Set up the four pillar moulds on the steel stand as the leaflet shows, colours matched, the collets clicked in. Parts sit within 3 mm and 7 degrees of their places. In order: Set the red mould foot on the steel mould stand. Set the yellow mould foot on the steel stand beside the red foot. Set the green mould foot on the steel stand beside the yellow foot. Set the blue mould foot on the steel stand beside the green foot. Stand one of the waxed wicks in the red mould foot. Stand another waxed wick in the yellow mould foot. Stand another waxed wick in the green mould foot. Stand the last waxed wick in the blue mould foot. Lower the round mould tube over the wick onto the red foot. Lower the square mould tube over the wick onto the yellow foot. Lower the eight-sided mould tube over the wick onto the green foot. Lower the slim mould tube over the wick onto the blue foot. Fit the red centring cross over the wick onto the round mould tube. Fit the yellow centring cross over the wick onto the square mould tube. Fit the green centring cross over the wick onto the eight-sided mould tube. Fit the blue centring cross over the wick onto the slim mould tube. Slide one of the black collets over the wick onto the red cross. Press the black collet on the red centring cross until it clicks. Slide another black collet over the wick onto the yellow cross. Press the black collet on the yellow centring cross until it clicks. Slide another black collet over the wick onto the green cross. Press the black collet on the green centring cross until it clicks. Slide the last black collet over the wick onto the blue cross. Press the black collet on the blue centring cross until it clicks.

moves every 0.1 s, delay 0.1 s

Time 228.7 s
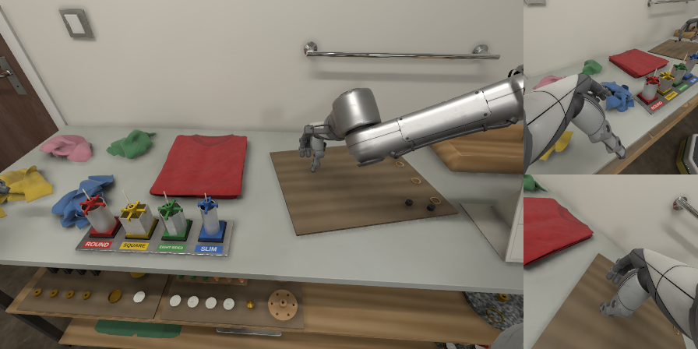C540 R538599387492600503486495599048t513518634i525583636m506582635r489544572e617515318 L347594336548587486470500404104t509510633i525388635m507387635r489387631e354572246 E485540

R548510527500512499500e507507496
R548509527500512499500e505507498
R548509527500512499500e503506500
R548510528501512499500e501507502
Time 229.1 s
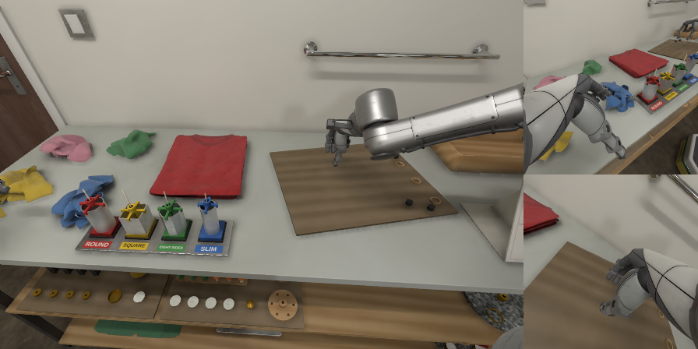C540 R559604399493600504505497600048t513519634i525583636m506582635r489544572e621518315 L347594336548587486470500404104t509510633i525388635m507387635r489387631e354572246 E485540

R547510528501511500500e500507503
R547510528500511500500
R547509528500510499500
R547510527501509499500
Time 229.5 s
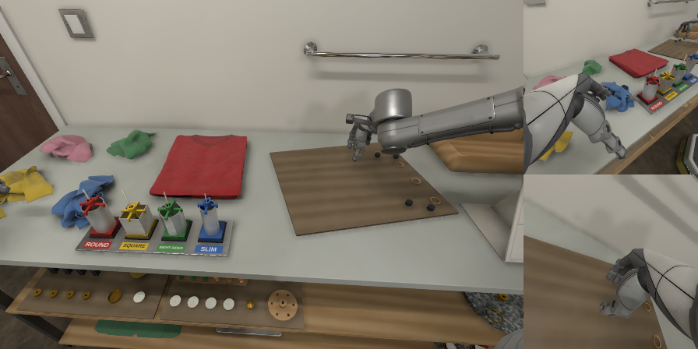C540 R579608412494600504521497598047t513519634i525583636m506582635r489544572e622521315 L347594336548587486470500404104t509510633i525388635m507387635r489387631e354572246 E485540

R548509528501509499500
R546509527501508499500e489509513
R542508525501507499500
R535506521501505499500
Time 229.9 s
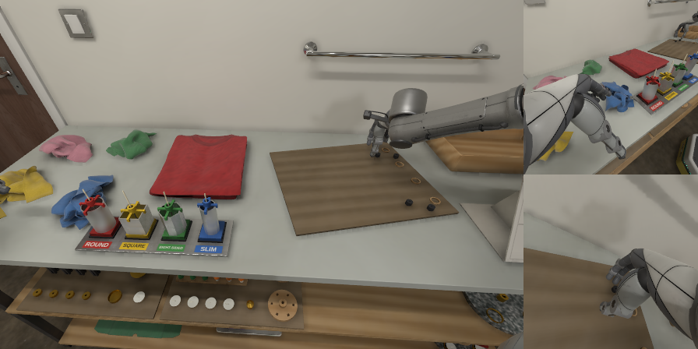C540 R599613424495600505533497594047t513519634i525583636m506582635r489544572e620524319 L347594336548587486470500404104t509510633i525388635m507387635r489387631e354572246 E485540

R525504514500503499500
R514502508500502500500
R505500502501501500500
hold
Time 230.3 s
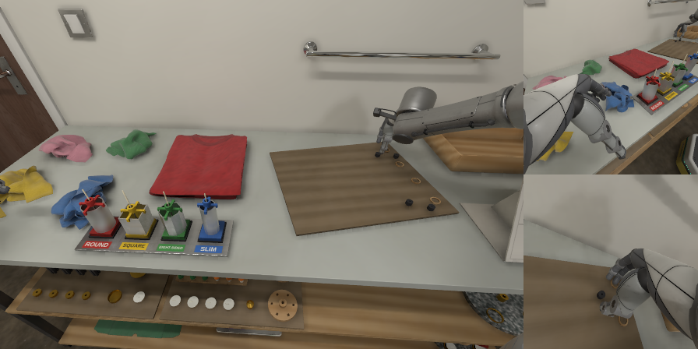C540 R609615429495600505537497593047t513519634i525583636m506582635r489544572e617528322 L347594336548587485470500404104t509510633i525388635m507387635r489387631e354572246 E485540

hold
hold
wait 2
R499499499
hold
